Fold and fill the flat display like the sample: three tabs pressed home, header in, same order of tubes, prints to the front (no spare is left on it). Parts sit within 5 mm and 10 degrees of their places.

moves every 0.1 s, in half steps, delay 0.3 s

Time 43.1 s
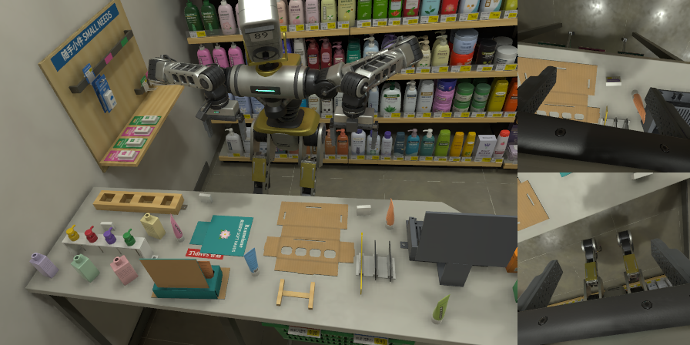C542 R446690499500600500405500531110e394648547 L545701483500600500595500470110e594655535

hold
R500496500 L500496500
R500484500e500484500 L500484500e500484500
R500470500e500468500 L500470500e500468500
R500458500e500458500 L500458500e500458500
R500448500e502456501 L500448500e497454501
R500448500e502456501 L500448500e497454501
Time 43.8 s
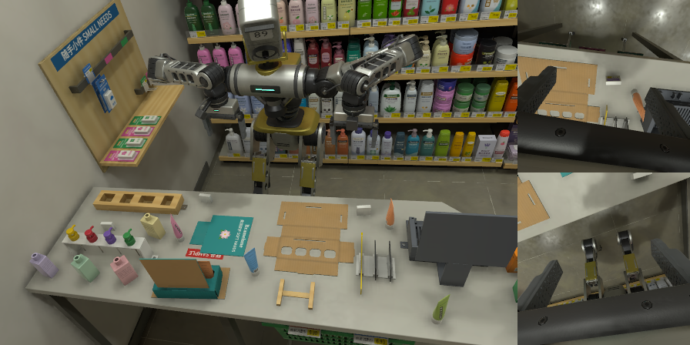C542 R446686499500600500405500531110e394645547 L545697483500600500595500470110e594652535

R500456500e500458500 L500456500e500458500
R500460500e500458500 L500460500e500458500
R500462500e500460500 L500462500e500460500
R500462500e500460500 L500460500e500460500
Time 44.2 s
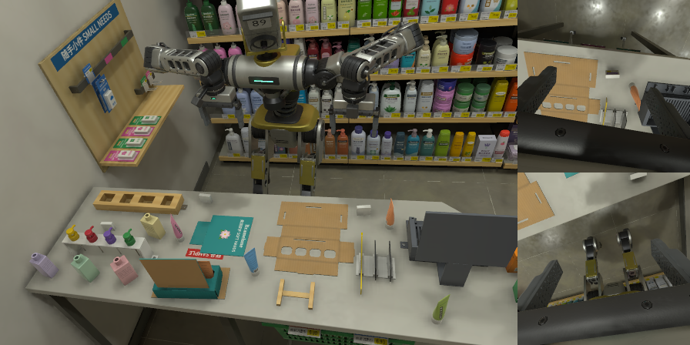C542 R446676499500600500405500531110e394635547 L545686483500600500595500470110e594642535

R500462500e500460500 L500462500e500460500
R500460500e500460500 L500462500e500460500
R500464500e498462499 L500464500e501462498
R500474500e497464498 L500472500e504466498
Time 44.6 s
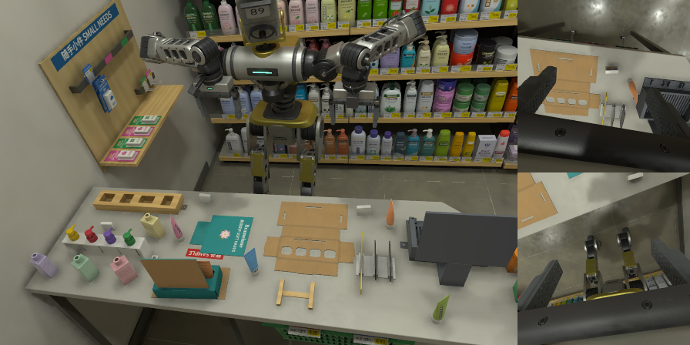C542 R446667499500600500405500531110e394626547 L545678483500600500595500470110e594633535

R500488500
hold
hold
hold
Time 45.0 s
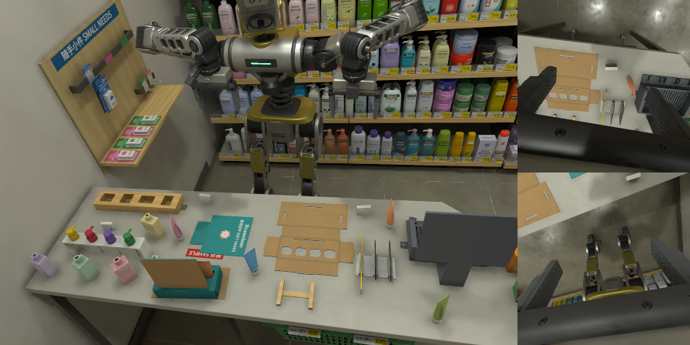C542 R446661499500600500405500531110e394619547 L545672483500600500595500470110e594627535

hold
hold
B509500503
R500500500 B523500509
B536500514
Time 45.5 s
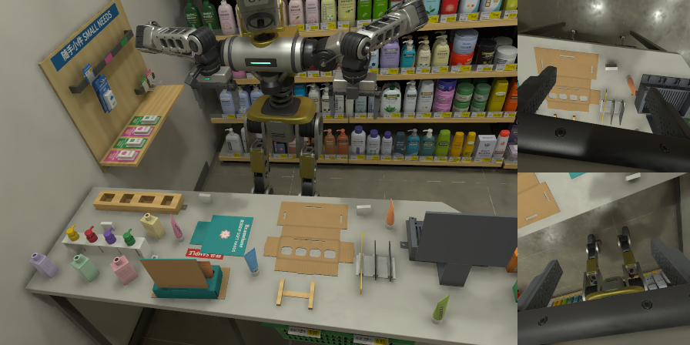C542 R446661499500600500405500531110e394620547 L545672483500600500595500470110e594627535

B539501515
B531501512
B515500507
B503500507
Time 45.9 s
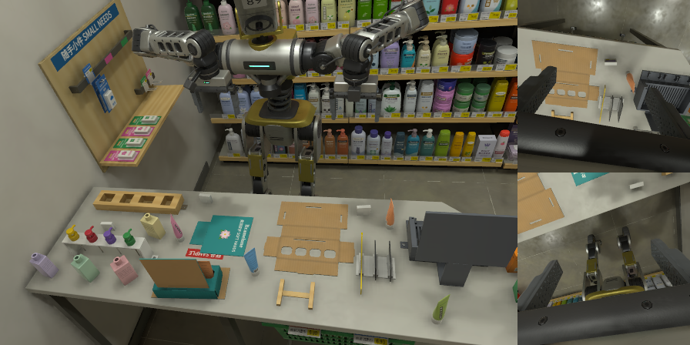C542 R445661487500600500404500528110e391620532 L545672474500600500596500472110e592627526

B498500514
B498500526
B499500538
R501500498 L502500501 B500500549
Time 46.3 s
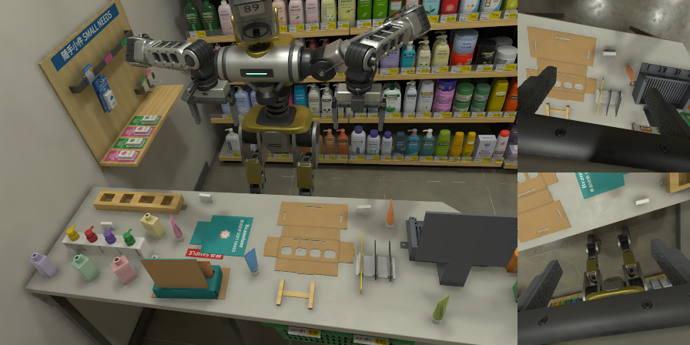C542 R446661481500600500403500526110e392620525 L546672470500600500597500475110e593627526

R503500499 B500500558
L502500501 B500500565
L502500501 B501500571
L502500501 B501500575
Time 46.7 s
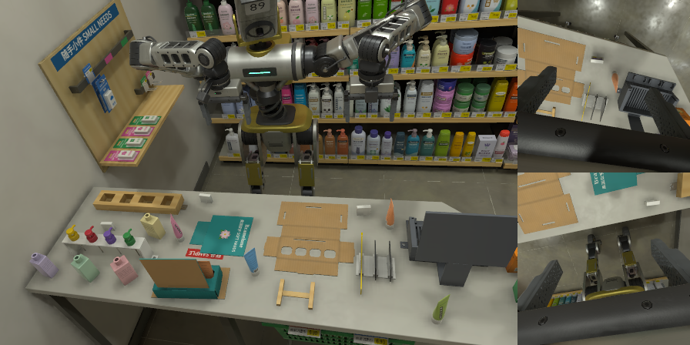C542 R458661477500600500401500513110e400620513 L559672480500600500599500487110e599627542

B500500577
B500500578
R501498503 B500500576
B500500573
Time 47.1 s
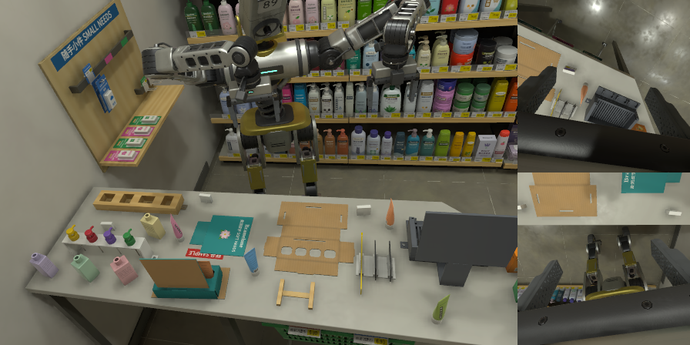C542 R481662474500600500400500491110e416620496 L578672499500600500600500509110e604627569

B500500568
B500500561
B500500553
R498500499 B500500543
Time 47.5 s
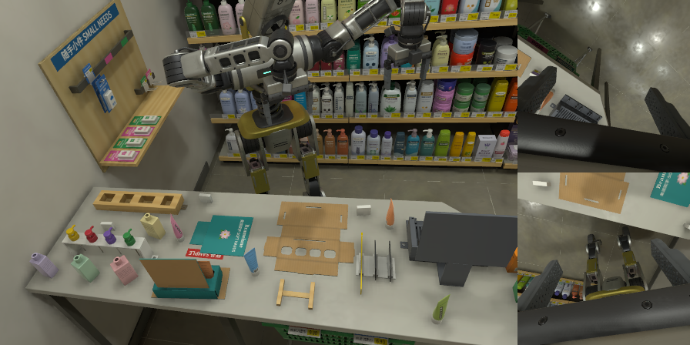C542 R504661477500600500405500469110e436620484 L593672523500600500595500532110e602627597

B500500533
L499500497 B500500521
R498500499 B500500510
L499498497
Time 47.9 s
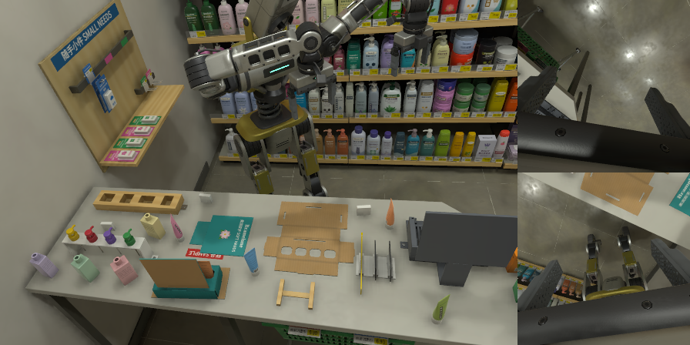C542 R518661482500600500411500455110e448620479 L600672540500600500589500545110e598627613

hold
R498500499 L498500499
hold
hold
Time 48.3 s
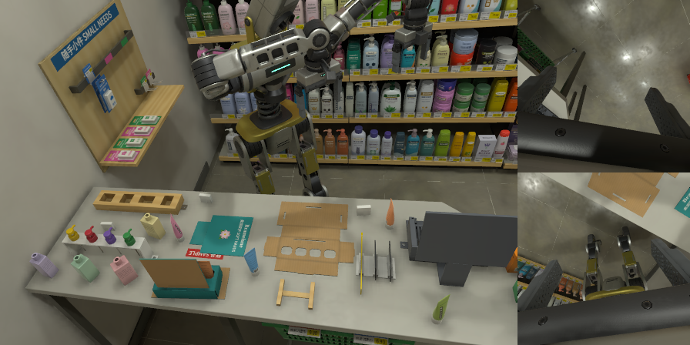C542 R520661482500600500412500453110e450620478 L601672543500600500588500548110e597627615

hold
R502500501
R504504508504500498500
R509508516511500495500
R514512522519500493500e500510493
R519514529526500491500e501512491
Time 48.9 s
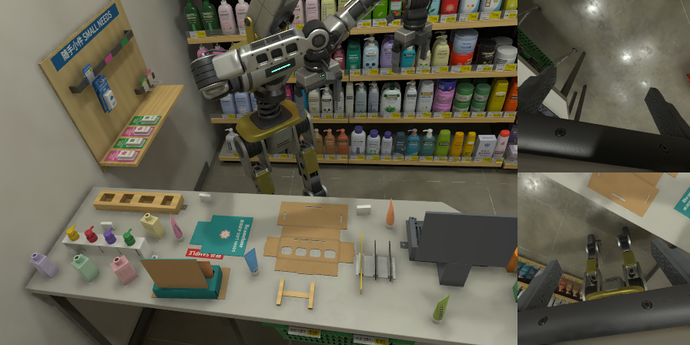C542 R521661483500600501412501453110e450620478 L600672543500600500588500548110e597627614

R524514540531502487500e499518487
R530512549536504486500e500524486
R533508555544506484500e501528484
R538500559550510483500e498532482
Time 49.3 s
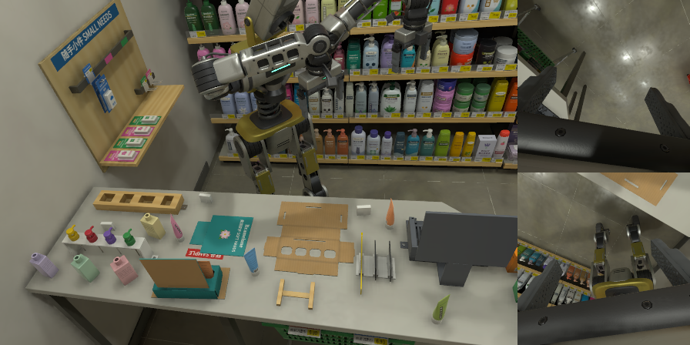C542 R524664488506599516412513454110e450623476 L601672543500600500588500548110e597627614

R542490559555514482500e499536480
R546480557563518482500e499540480
R550468550567522482500e496542481
R554458538570528484500e496546481
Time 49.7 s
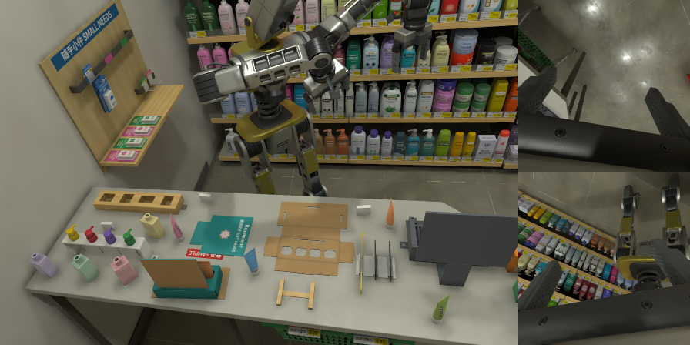C542 R532665500520586547413538468110e450630472 L601672543500600500588500548110e597627614

R556448521575532488500e494554479
R559444498579538490500e492558480
R562444472583544495500e489556483
R562452447585548502500e488558485
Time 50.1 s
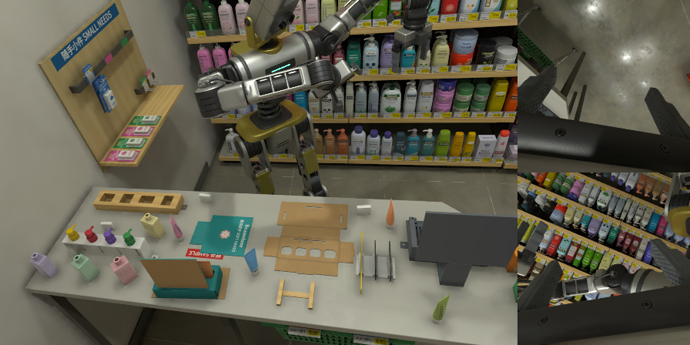C542 R543657510541550577417555509110e449640468 L601672543500600500588500548110e597627614

R562470418587552510500e487564487
R557494394590554517500e485560490
R550524377590554524500e486564493
R543558367590552531500e482564495
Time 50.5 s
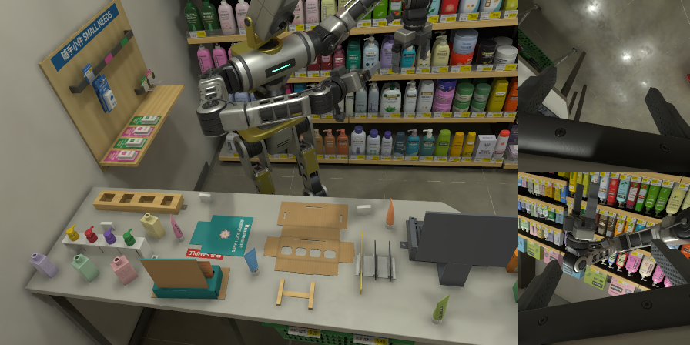C542 R556646502568500573431532565110e447652464 L601672543500600500588500548110e597627615

R529596366592550539500e479564498
R516632369589552547500e480562501
R498650369574554552500e479548503
R478646370550552558500
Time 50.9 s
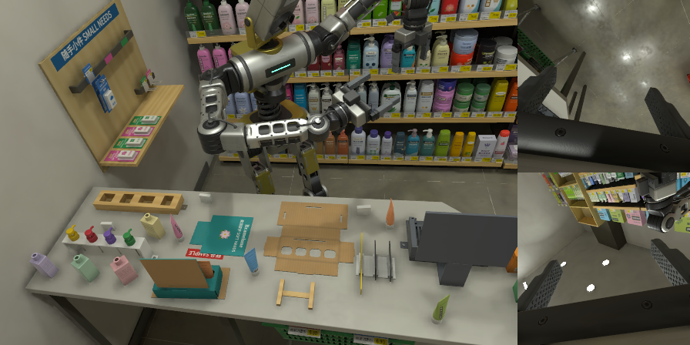C542 R567655475593480532463466587110e443665463 L601672543500600500588500548110e597627614

R459636374534550561500
R439622382525548560500e484494499
R420618396525544560500e487494498
R408608415526538558500e486494500
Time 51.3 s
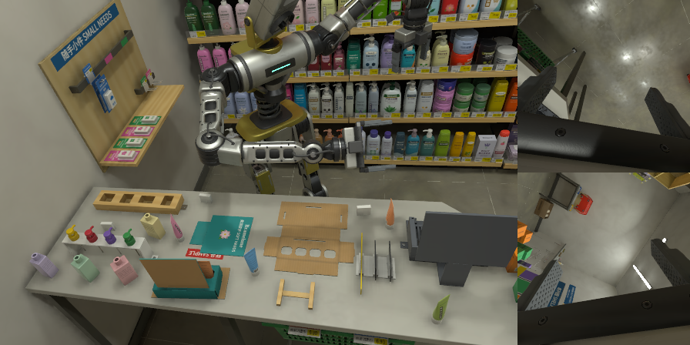C542 R564686447599513490517424563110e439670464 L600672543500600500588500548110e597627615

R399598432526536555500
R394590451527534554500
R390578467527530549500
R391564483528526545500
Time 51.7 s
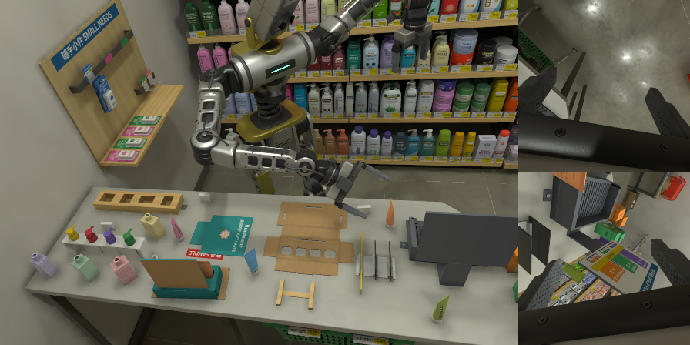C542 R546710426576557469565433535110e436669464 L601672543500600500588500548110e597627614

R395552492529522543500
R402540502528520540500
R410532509526518537500
R417524512524514533500
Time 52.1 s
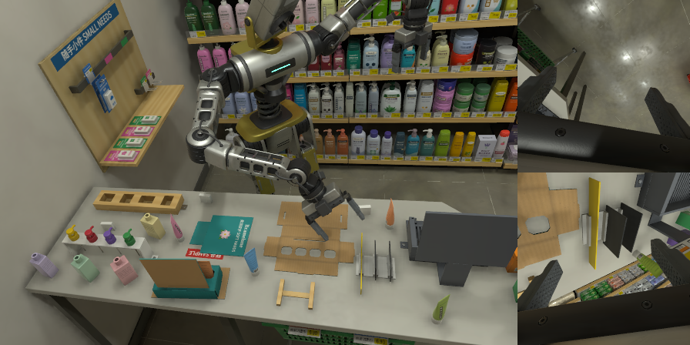C542 R523726420544585471590456506110e433667464 L600672543500600500588500548110e597627614

R428516514523512527500
R438510517521510523500
R447506518517508518500
R458502516513506516500
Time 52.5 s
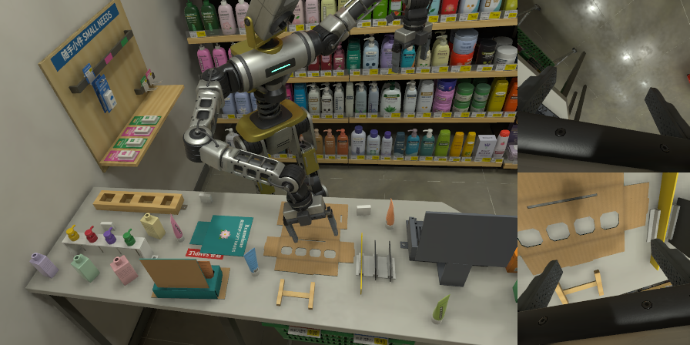C542 R503733422517597485598481489110e432666464 L600672543500600500588500548110e597627614

R468502512511506512500
R478500507509504508500
R487500506506502506500
R496500502
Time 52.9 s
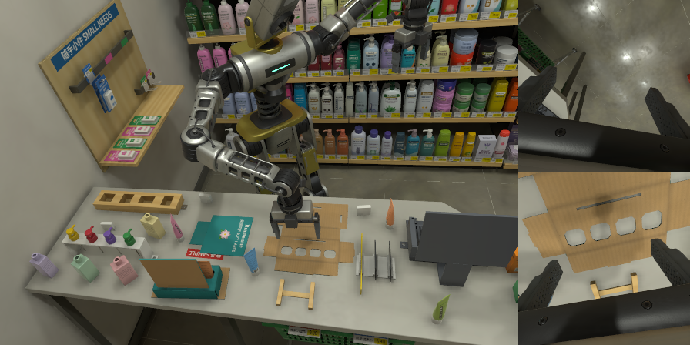C542 R493734426503600497598496482110e430666464 L600672543500600500588500548110e597627614

hold
hold
hold
hold
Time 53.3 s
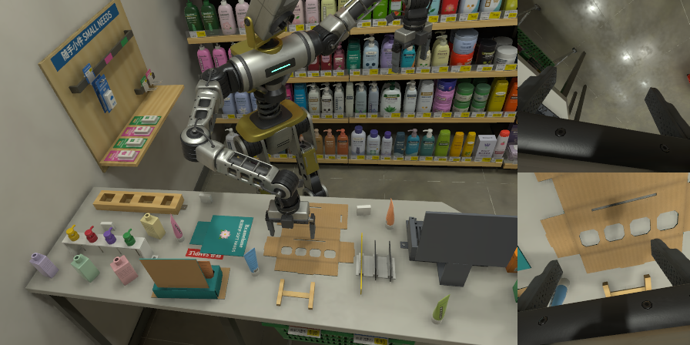C542 R491734427500600500598500480110e430665464 L601672543500600500588500548110e597627614

L501504496497500501500
L503508492494502501500
L502512489494502501500
L503516485492502502500
L502520479487504501500e504512505
L504524476486504503500e504512505
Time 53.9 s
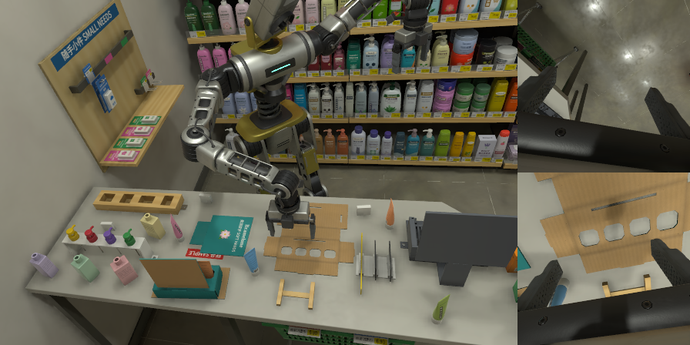C542 R491734427500600500598500480110e430666464 L601673542500600497588502547110e598628615

L504524472483504503500e507518507
L504528469479504503500e509524508
L504532464477506502500e509526508
L504532462476508501500e509528508
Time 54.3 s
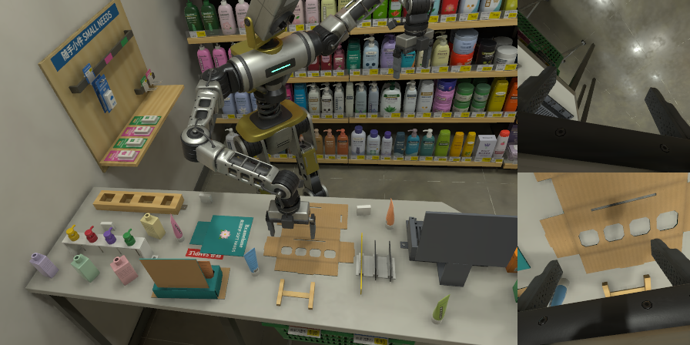C542 R491734427500600500598500480110e430666464 L601678537498599488589507545110e599631615

L506534458472508498500e511534509
L508534455469508496500e511542512
L509534451464512493500e512550515
L508534448461514486500
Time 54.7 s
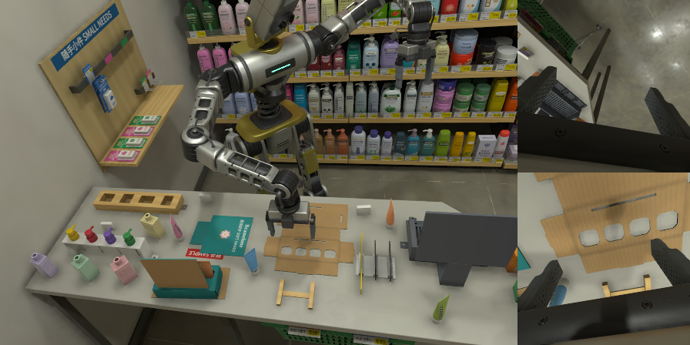C542 R491734427500600500598500480110e430666464 L602685529496596471591516538110e601637617

L506528448460516481500
L500520450458518477500
L491508448456520476500
L481498446455520474500
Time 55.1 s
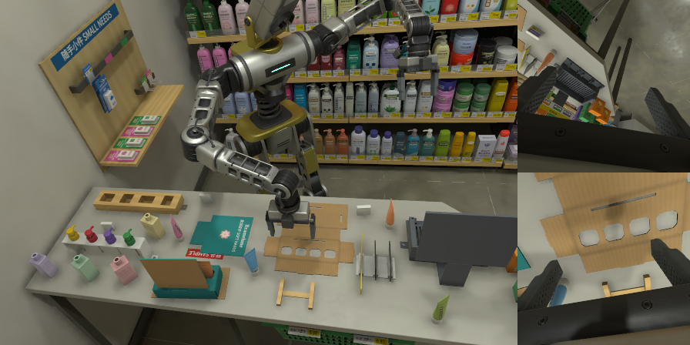C542 R491734427500600500598500480110e430665464 L604692518499585447595517525110e603649620

L469488448453522473500
L460478452450524474500e495580504
L460466456450522471500e493580503
L468460462449518468500e491570496
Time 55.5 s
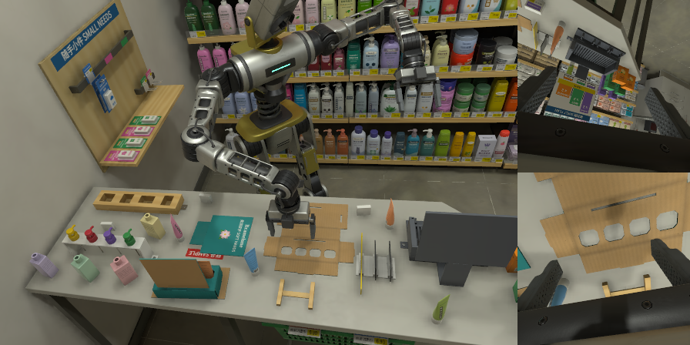C542 R491734427500600500598500480110e430665464 L601693507502563422600504506110e604663622

L481458468454514464500e490562493
L493462474460508463500e489558491
L504466476463504461500e491552489
L510472478467502459500e491548484
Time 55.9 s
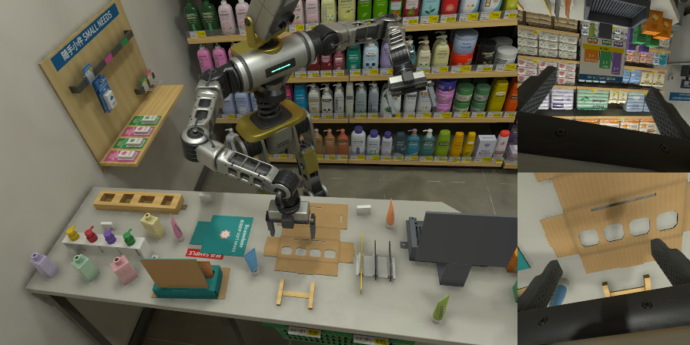C542 R491734427500600500598500480110e430666464 L593686498499529404598481493110e602679622

L506476480469502456500e491546482
L496480481471502454500e490544479
L484486480473504453500e489544476
L473490479476506453500e489544473
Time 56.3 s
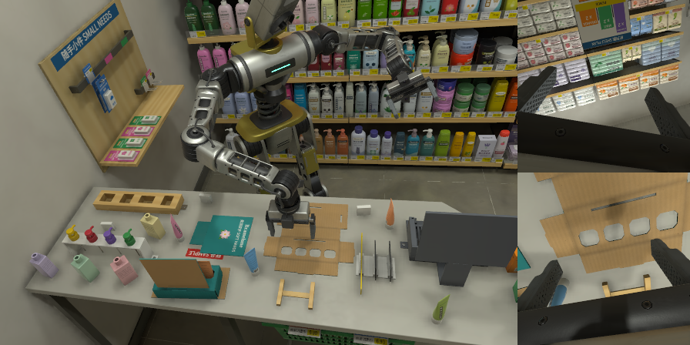C542 R491734427500600500598500480110e430666464 L594679493500503400587451499110e600689619

L466494479477506451500e487542472
L454500479478508450500
L445508478481510449500
L439514476484512448500
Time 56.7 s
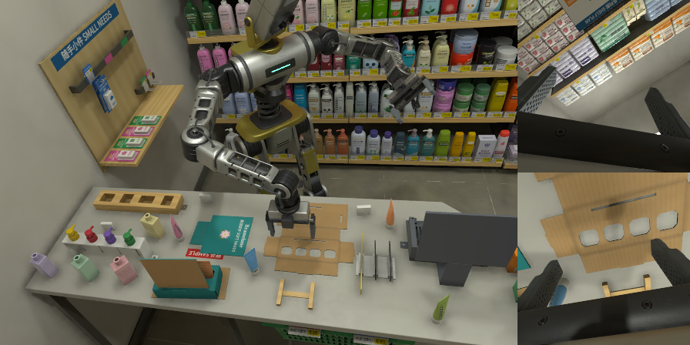C542 R491734427500600500598500480110e430666464 L590676489494484402565424509110e598699613

L433520477487512448500e488530463
L429528477488514446500e487532462
L425534476489514447500e486530460
L423540475489514447500e486526460
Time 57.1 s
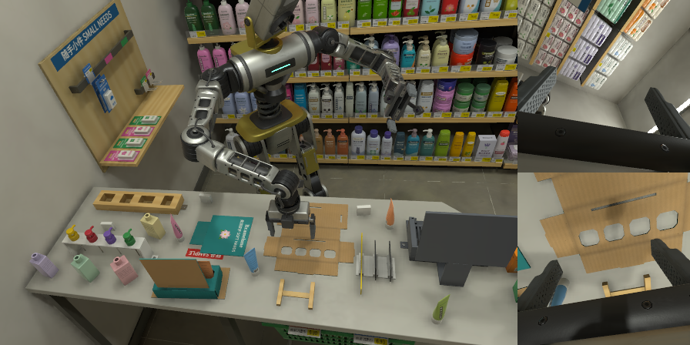C542 R491734427500600500598500480110e430666464 L577678484478475406533407517110e595706605

L425544476492514447500e484522458
L427548476493514445500e484520458
L429552477494514448500e486518457
L432554476496514449500e486516457
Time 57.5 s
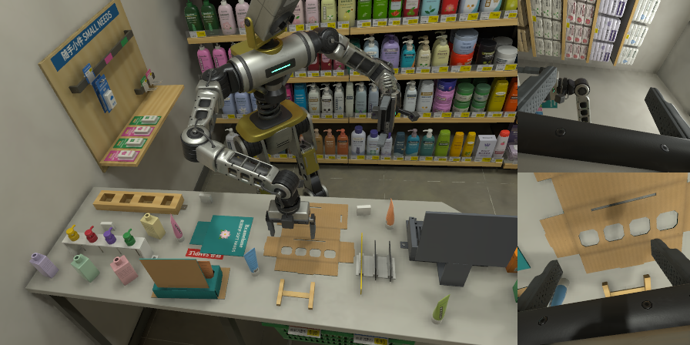C542 R491734427500600500598500480110e430666464 L561686478459480411496403523110e591713596

L436554477496512449500e484512458
L443556477496510449500e486510460
L448554477497510450500e486508460
L455552477499510451500e485508461
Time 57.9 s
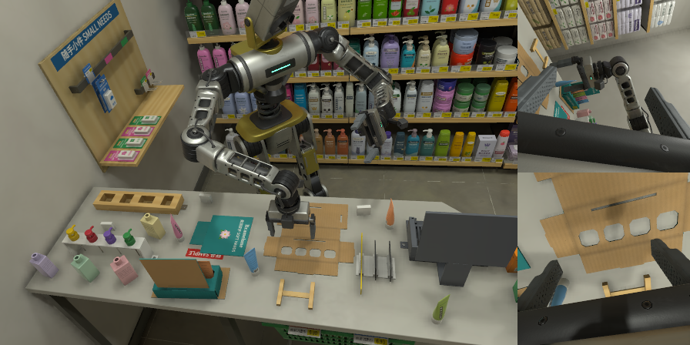C542 R491734427500600500598500480110e430666464 L545697473445495416462412530110e588716587

L461550479498508453500e484506463
L466548479497508455500e486504464
L471542478497506457500e487504465
L476538479498504460500e486502467
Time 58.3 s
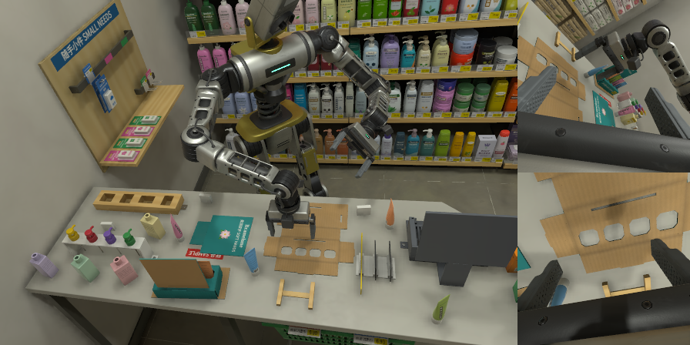C542 R491734427500600500598500480110e430666464 L534709468441515421435433536110e584718579

L482534481497504462500e487502469
L486530481496504463500
L488526482498502467500
L492522483498502470500
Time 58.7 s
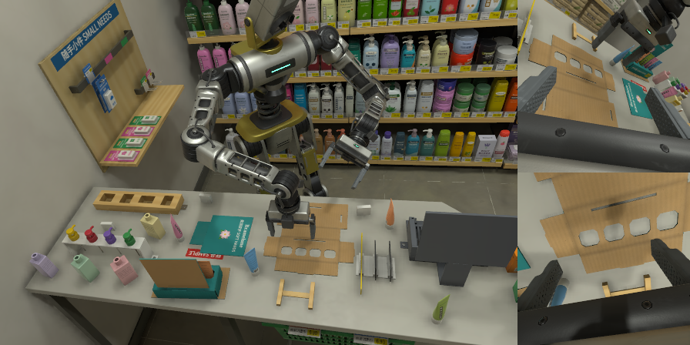C542 R491734427500600500598500480110e430666464 L528718463445531423419457540110e581719571

L494516484496500473500
L496514485497500476500
L496512488497500479500
L498508489498500482500
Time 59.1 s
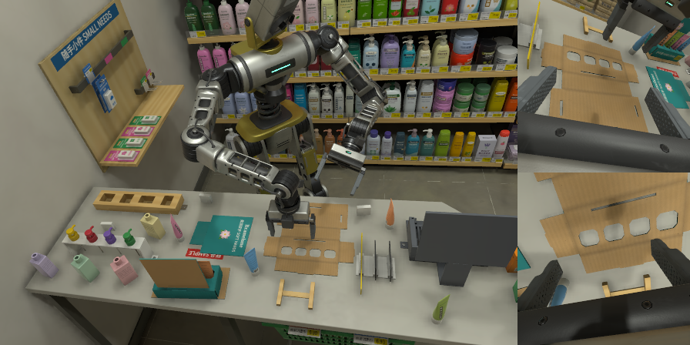C542 R491734427500600500598500480110e430666464 L526723460452542423412479543110e579718566

L498506492498500484500
L498504492499500487500
L499504494498500492500
L499502497499500494500
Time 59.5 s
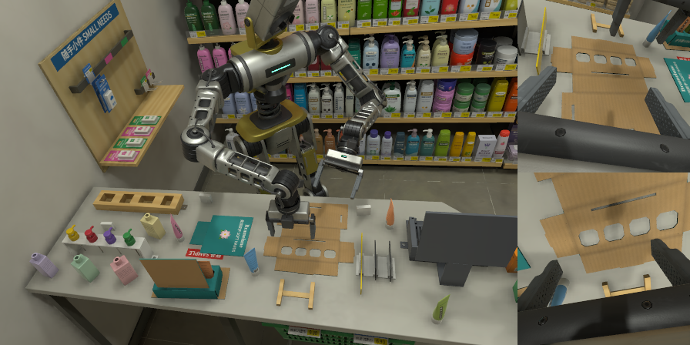C542 R491734427500600500598500480110e430666464 L525725457459547422410494543110e577718563

hold
hold
R500510500500500500460 L500528500500500500460
R500520500500500500460 L500558500498500499460
